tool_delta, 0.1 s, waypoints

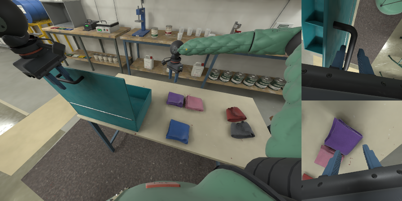R 163 451 652, 1 99 -10, -51 9 85, 51. L -324 243 326, 5 99 16, -30 16 -94, 29. Base. Head -12 46. Camera 628, 0 72 69, 100 0 0

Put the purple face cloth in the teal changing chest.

R479495523502502518500 L501500500499500498500 B500500500 E504501
